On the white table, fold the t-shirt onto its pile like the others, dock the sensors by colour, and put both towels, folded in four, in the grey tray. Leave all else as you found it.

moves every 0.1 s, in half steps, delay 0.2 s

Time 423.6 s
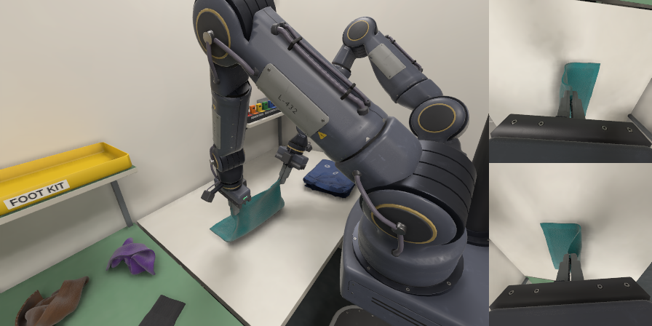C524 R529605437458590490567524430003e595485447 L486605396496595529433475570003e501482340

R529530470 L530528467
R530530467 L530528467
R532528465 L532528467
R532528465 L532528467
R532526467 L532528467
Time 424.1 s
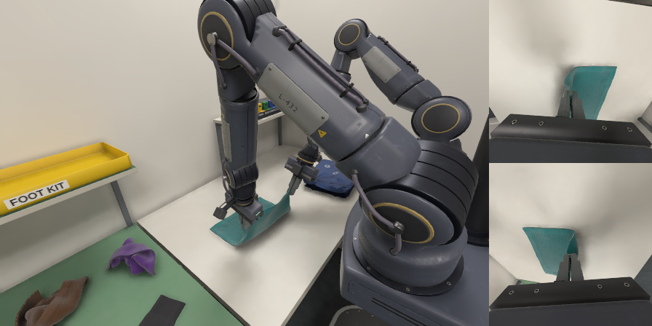C524 R536613429458590490567524430003e586487443 L494613388496595530433475570003e502483344

R532526467 L532526467
R532526467 L534526466
R532526465 L532524465
R532522467 L530522467
R528518472 L526518471
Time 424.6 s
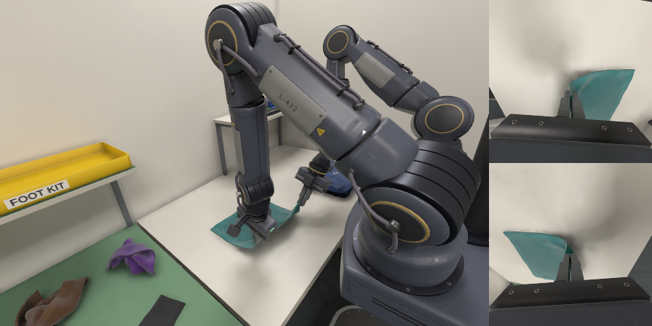C524 R544620420458590490567524430003e576491439 L502620380496595529433475570003e503487351

R520512480 L520514480e493514509
R512508487 L513508489e492510501
L509502495e494504500
R503500497 L505500496e498502501
hold
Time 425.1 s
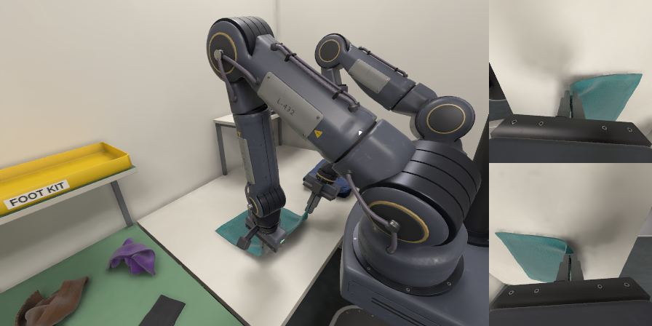C524 R549623416458590490567524430003e571494438 L506623375496595529433475570003e502489354

hold
L500498500
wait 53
R500496500497500499500 L500494500499500498500
R499490503497500497500 L497490503497500497500
R495482508494500496500 L492482507493502494500
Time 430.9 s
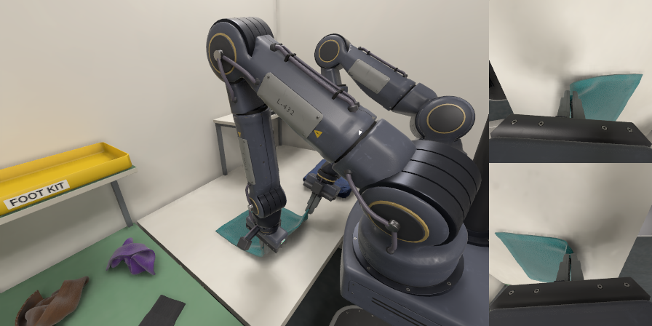C524 R549623416458590490567524430003e572494438 L506623375496596529433476570003e502489353

R489474511491500493500 L490476512491502493500
R485468516490500491500 L483470517490500491500
R484466519489498489500 L482468520489500489500
R481468522487498488500 L476470522489500487500
R481474524487500488500 L476474522487500488500
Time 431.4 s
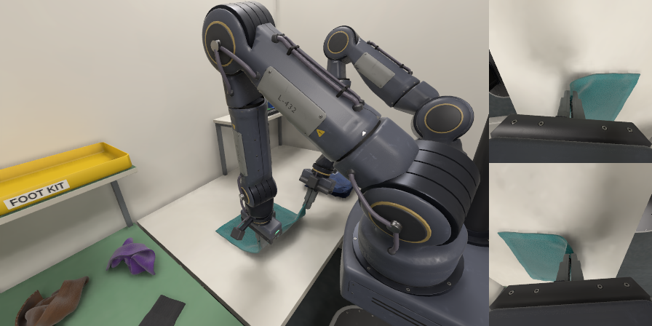C524 R546618419463592485568516429003e585488444 L503618378502597523432484571003e501485345

R478476527487500488500 L474478522487500488500
R478478527489500487500 L475480524488500490500
R476480528489500487500 L473482525488500490500
R474482527489500487500 L472482528488500490500
R473486529487500488500 L472486528488500490500
